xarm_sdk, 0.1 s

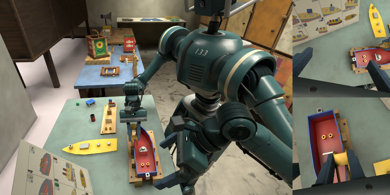R 391 55 922, 14 46 -88, 96 -29 0, 26. L 401 295 1071, 51 -35 -78, -57 -82 0, 110. Base. Camera 556 514 1441, -36 -76 -54, -91 41 2
right.set_servo_cartesian([391.0, 55.4, 921.9, 179.8, -28.9, 73.2])
right.set_gripper_position(199)
left.set_servo_cartesian([400.6, 295.1, 1070.8, -179.8, -38.3, -34.8])
left.set_gripper_position(850)
base.move(0.0, 0.0, 0.0)

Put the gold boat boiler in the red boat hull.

right.set_servo_cartesian([377.5, 98.6, 910.8, 179.1, -29.2, 73.6])
right.set_gripper_position(3)
left.set_servo_cartesian([400.5, 295.0, 1070.7, -179.9, -38.4, -34.7])
base.move(-0.2, -0.1, 0.0)
